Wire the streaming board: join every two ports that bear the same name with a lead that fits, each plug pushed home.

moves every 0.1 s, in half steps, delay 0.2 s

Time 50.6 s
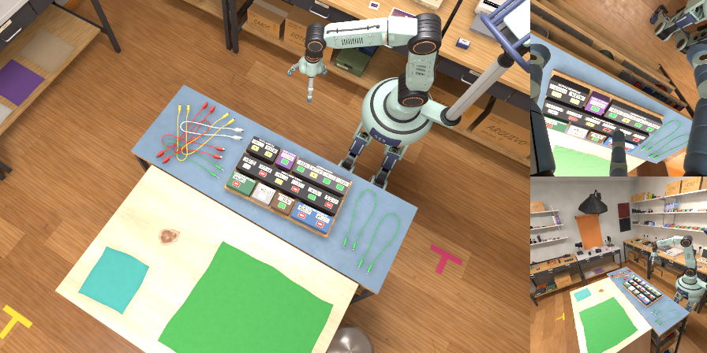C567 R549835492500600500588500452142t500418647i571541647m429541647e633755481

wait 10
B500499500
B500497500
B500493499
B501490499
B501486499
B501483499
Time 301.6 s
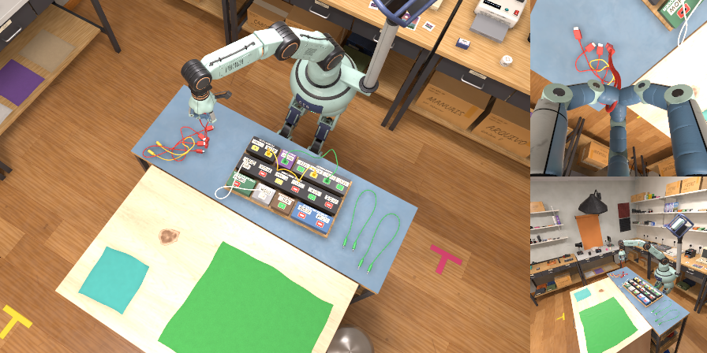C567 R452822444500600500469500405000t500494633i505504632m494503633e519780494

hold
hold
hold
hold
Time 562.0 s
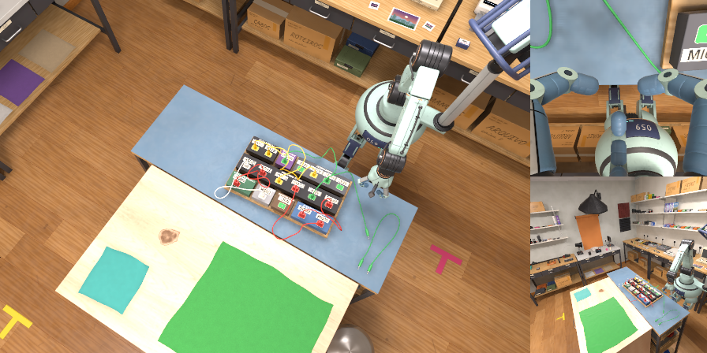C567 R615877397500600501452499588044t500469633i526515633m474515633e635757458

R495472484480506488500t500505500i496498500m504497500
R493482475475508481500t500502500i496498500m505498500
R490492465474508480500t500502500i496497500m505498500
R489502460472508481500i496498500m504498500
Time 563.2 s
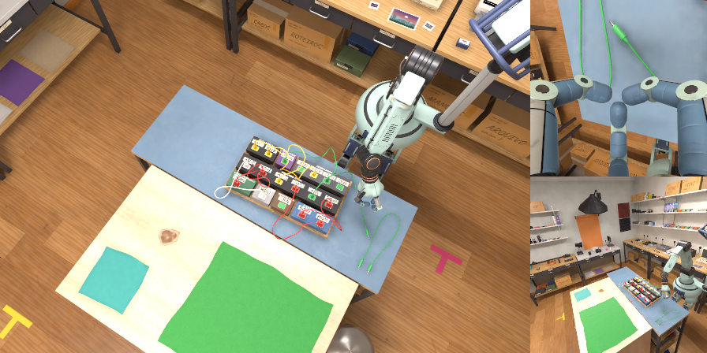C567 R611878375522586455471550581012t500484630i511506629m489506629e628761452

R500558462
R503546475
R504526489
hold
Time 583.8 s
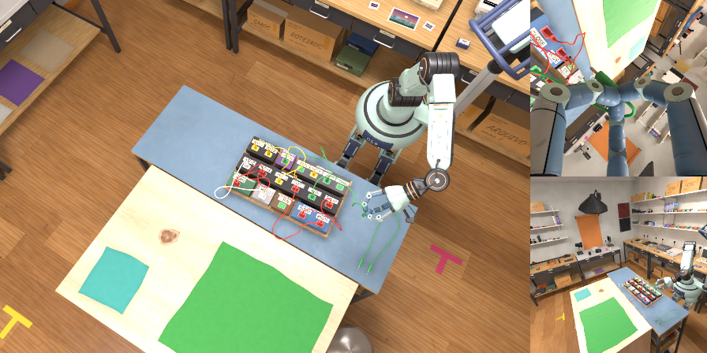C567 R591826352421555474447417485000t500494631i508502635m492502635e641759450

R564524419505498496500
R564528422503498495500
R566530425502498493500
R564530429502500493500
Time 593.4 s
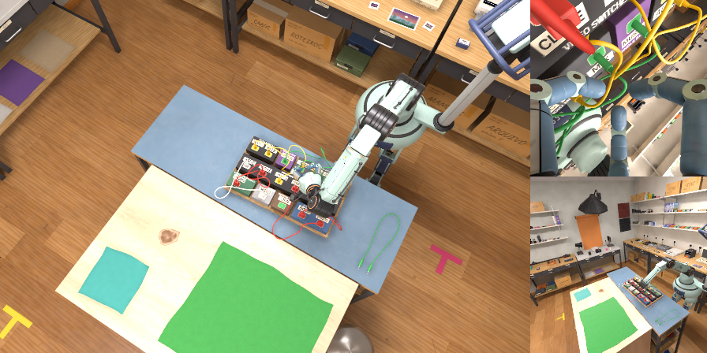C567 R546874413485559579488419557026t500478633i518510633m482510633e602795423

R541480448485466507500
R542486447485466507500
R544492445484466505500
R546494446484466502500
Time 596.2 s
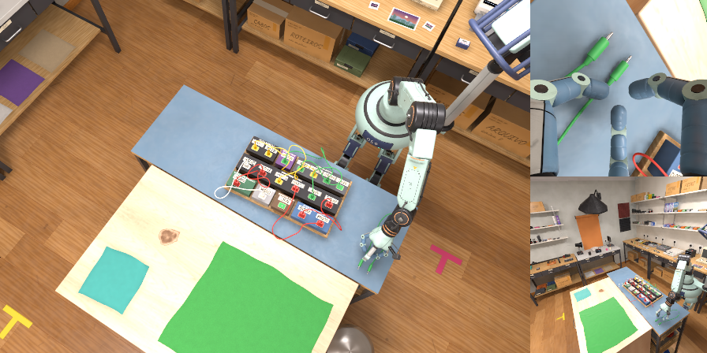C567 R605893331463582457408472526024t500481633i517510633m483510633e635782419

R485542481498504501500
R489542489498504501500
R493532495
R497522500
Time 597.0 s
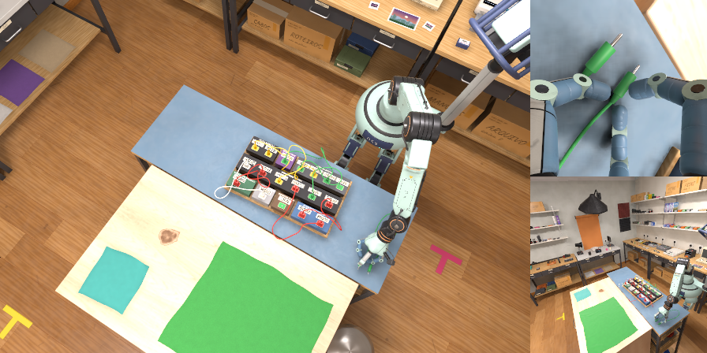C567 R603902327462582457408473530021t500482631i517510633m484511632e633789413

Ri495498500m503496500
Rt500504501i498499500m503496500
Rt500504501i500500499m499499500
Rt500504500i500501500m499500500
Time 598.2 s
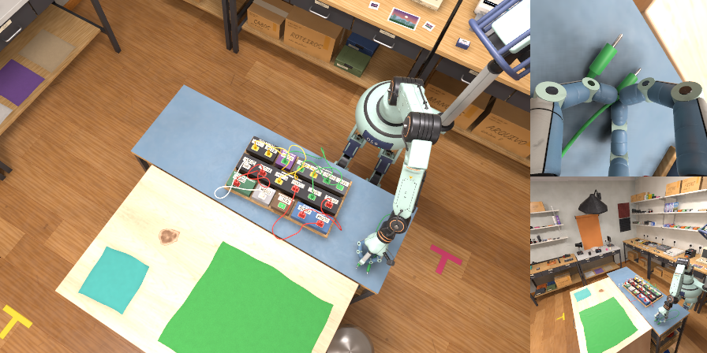C567 R602901327461582458409472529005t500490632i508505630m491506632e633789414

R500468500i497498498m507495495
R500484500t500506496i496498498m507494494
Rm508494494
Rt500507496i495497497m509493493
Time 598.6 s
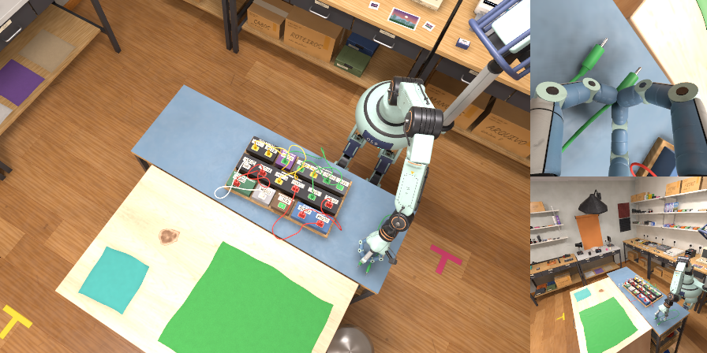C567 R602894327461582458409472529002t500490632i506503629m492506632e634785417

hold
R498478507502500503500t500508495i494496496m510492492
R495440519505498509500t500509494i493496495m511492491
R493420536514496515500t500510494i492495494m512491490
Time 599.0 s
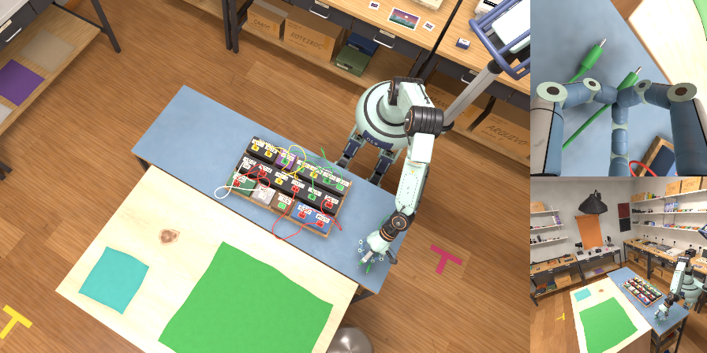C567 R602894327461582458409471529001t500491632i505503629m492506632e634785417

R489422554525494519500t500510493m513491489
R487436564532494518500t500511492i491494493m514490488
R485448568535496516500i490494492
R483458566537498512500t500512491i489494491m515489486
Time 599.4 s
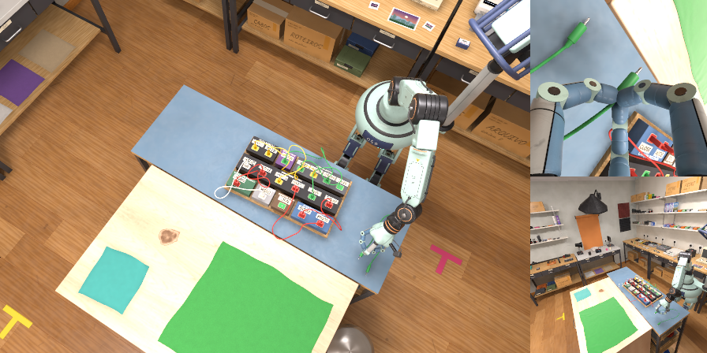C567 R600879335454582465411460523001t500491632i505503629m492507633e636776425

R483464566539498508500t500513491i489493491m516489486
R485470565540498502500i488493490m516489485
R484476564540498499500t500514490m517488484
R482482562540498496500t500514489i487492488m518487483
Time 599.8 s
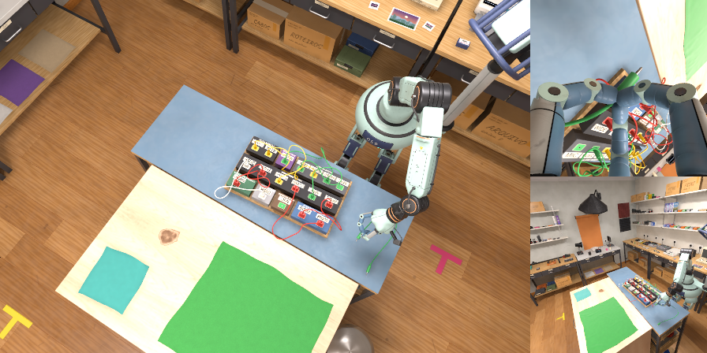C567 R597870350448584485415448509001t500491633i505503629m492507633e637771431

R484484561539498492500
R484486558539500488500t500515488i485491487m519487481
R484490558537500486500
R485494555536500484500t500516487i484490486m520486480
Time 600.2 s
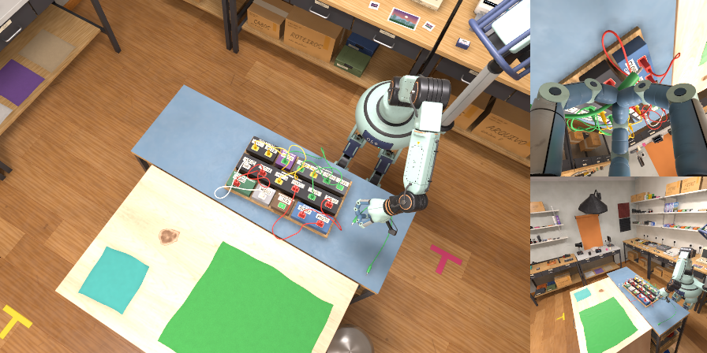C567 R594865364450586508413451492001t500491633i505504630m492507633e635769434

R484498554536502482500i484490485m521486479
R484500551534502478500t500517486i483490484m522485478
R484502548533502477500
R486504547530502477500t500518485i482489482m523485476
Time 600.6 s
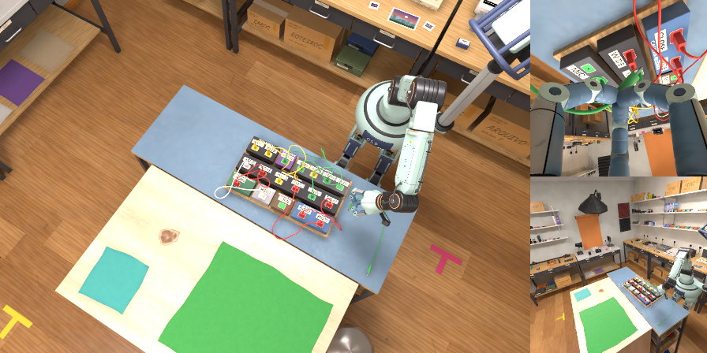C567 R591863377460587531408465481000t500491633i505503630m492507633e632771433

R487508545527504473500t500519484m523484475
R488510543526504472500i481488481m524484474
R486516541525504470500t500520483i481488480m524484473
R487518538525504470500t500520482i480488479m525483472
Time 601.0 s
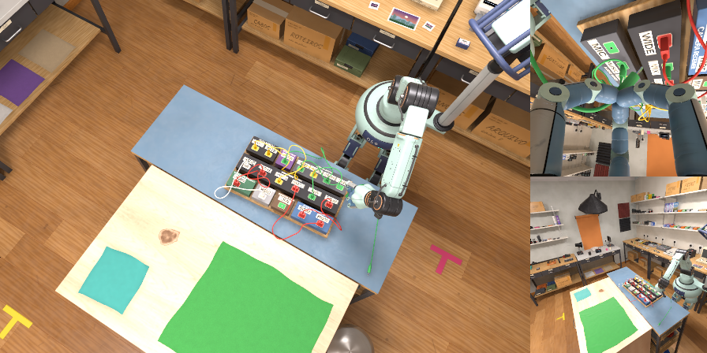C567 R588864387477584550404487477000t500492633i505503630m492507634e627774430

R487522535522504470500m525483471
R490530533521504468500t500519484i481488481m524484474
R489536529521506468500
R492540522517506474500t500518486i483490484m522485478
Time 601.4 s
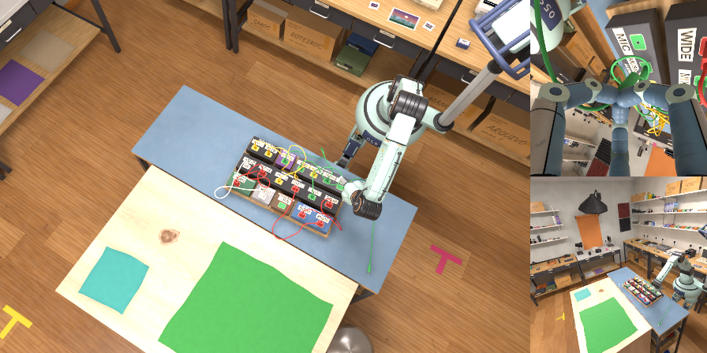C567 R586868396497576565403513479000t500492633i505503630m492507634e620780426

R495544514514504482500m522485477
R499534508508500491500t500518485i483489483
hold
hold
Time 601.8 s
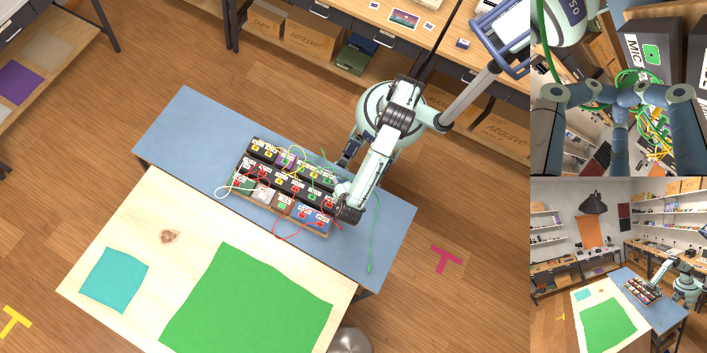C567 R585876401513567574407534486000t500492634i505504630m492507634e612790420

R500500500
hold
R499502498
R500506497
R502510496498500501500
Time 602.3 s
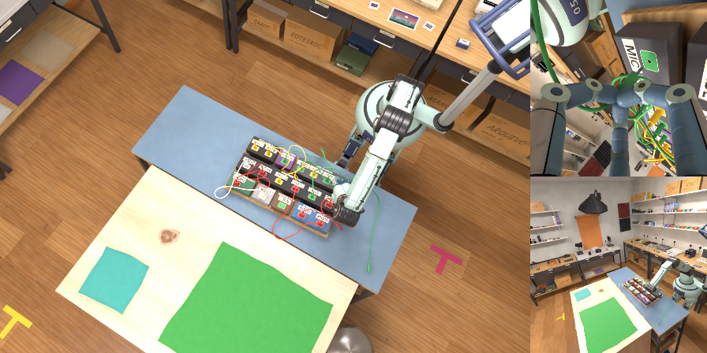C567 R585878402513565574407535486000t500492634i505504630m492507634e612792419

R502510496498500504500
R500510500
R498510504
R498508504
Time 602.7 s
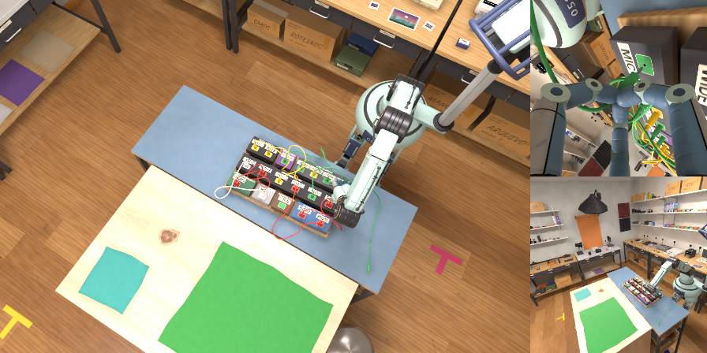C567 R585879401512566574407534486000t500492634i505504630m492507634e612792419

R498504504
R498506501
R500508500
R500512497t500518484i482489482m523484476
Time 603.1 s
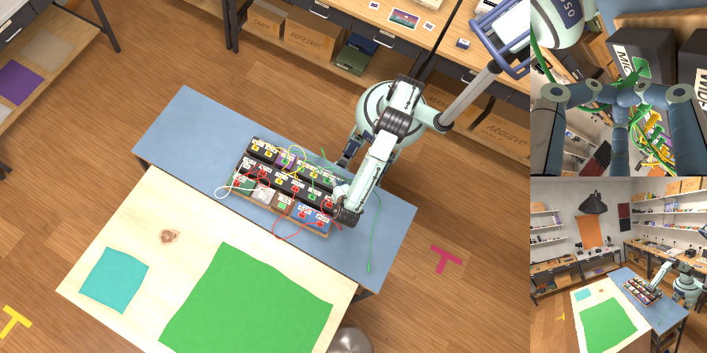C567 R585881402512566574407533486000t500492634i505504630m492507634e611793419

R502514499t500520482i480487479m525483472
R500516500t500522479i478486475m527482468
R500516500t500523478i477486473m528481466
R499518498
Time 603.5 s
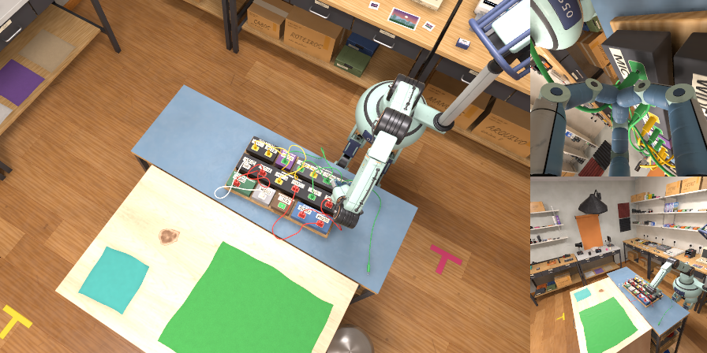C567 R585883402512566574407533486000t500492634i505504630m492507634e611794418

R500520500
R500518500
R500518500
R500518500
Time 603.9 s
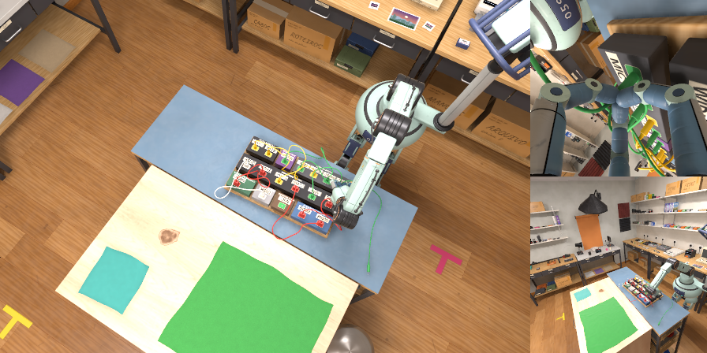C567 R585884401512566574407533486000t500492634i504504630m492507634e611795417

hold
hold
R498508501
R498498501i478486474
R499494498t500517485i483489483m522485476
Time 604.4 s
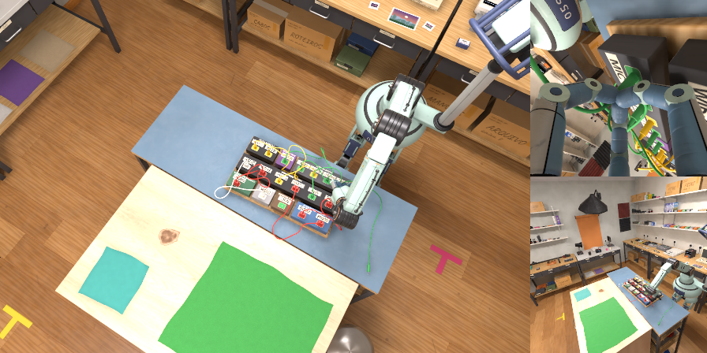C567 R585885401512566574407533486000t500492633i504503630m492506634e611795417

R499492498t500505493i496497495m509493490
R499492496t500490500i511506502m492503498
R499488493t500487500i513507502m490504498
R499484488t500487500m488505500
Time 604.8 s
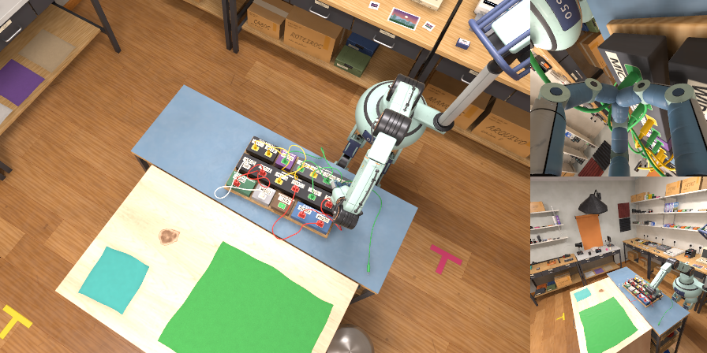C567 R585884401512566574407533486000t500492634i505503630m492506634e611795418

R496480482t500495500m494503501
R496468475t500500499m498501501
R497456470498500501500t500502500m501500500
R501452469493498508500
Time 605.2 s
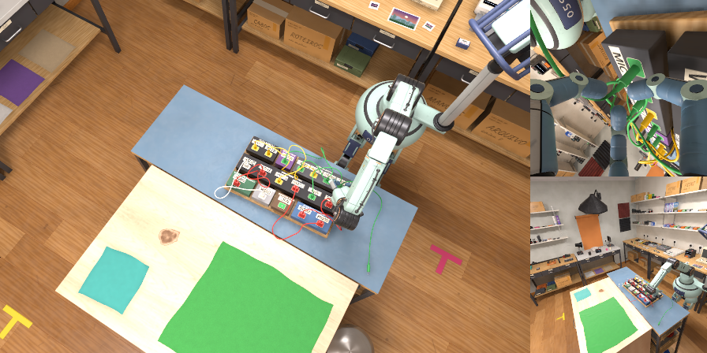C567 R584881399512566574407533485025t500478633i517510632m482510632e611795417

R505456471488496517500
R508462471483494526500
R512472470481494530500
R515480468481494530500
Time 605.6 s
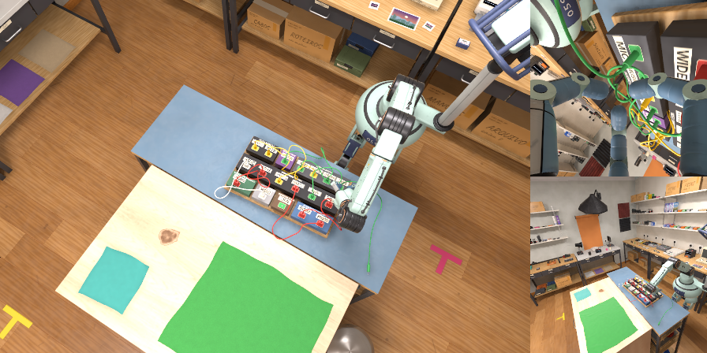C567 R584871392507571570405527483024t500480633i518510633m483510633e614791418

R517484464479492529500
R519488462478492530500
R520492464475494530500
R522496463474494528500
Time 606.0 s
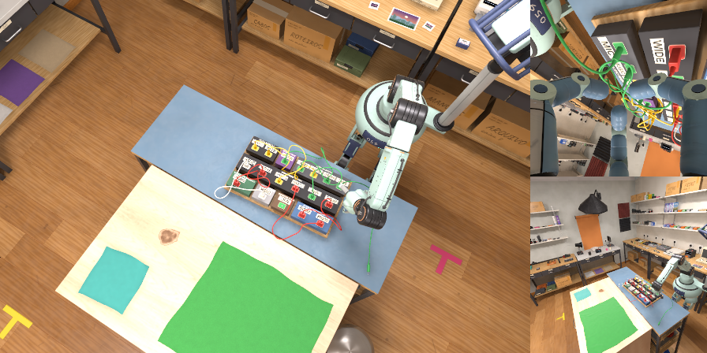C567 R586867386489578561403505477024t500480633i518510633m483510632e622783422

R520496461473492524500i499500500
R522500460470492523500
R524502459469494522500
R525504457469494519500
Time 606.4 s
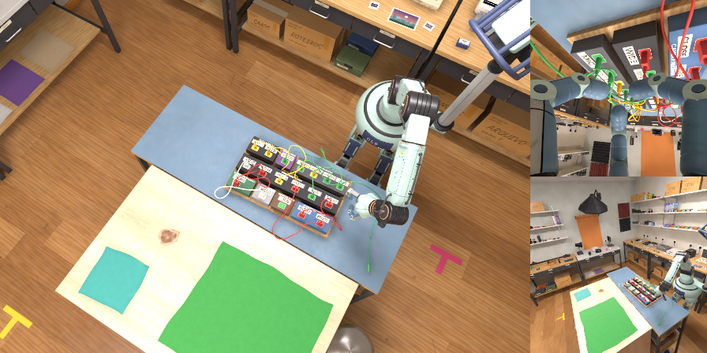C567 R590865376467584543406477473024t500480633i518510633m483510632e630777426

R524508456467494516500
R524512456464494513500
R525512455463494511500
R526514452463496508500
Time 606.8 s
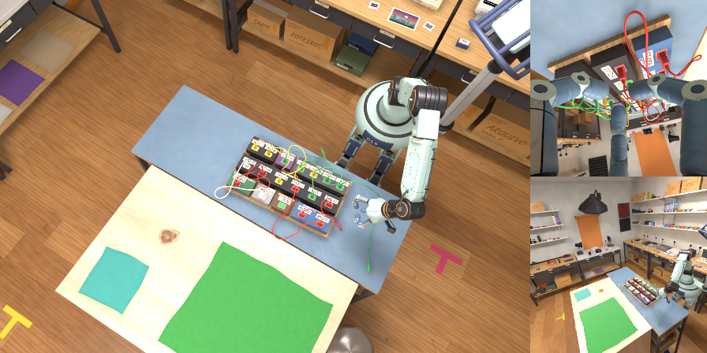C567 R595867366453586521412457477024t500480633i517510633m483510632e635773429

R526518452462496504500
R526522449462496500500
R526522449463496496500
R525526447463496491500
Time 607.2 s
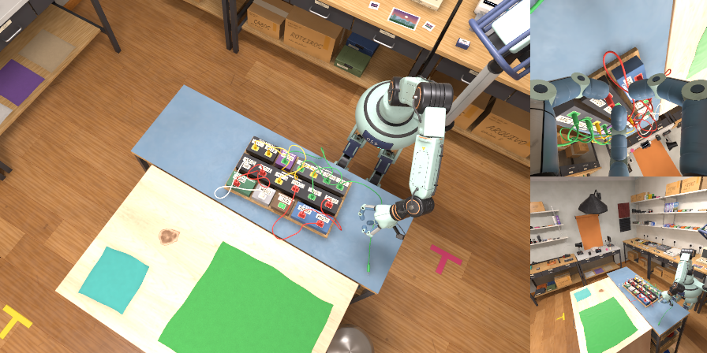C567 R600870355447585496416447488024t500480633i517510633m483510632e638771431

R524532446463496488500
R522538447466498483500
R521544446468500479500
R520554444469500476500
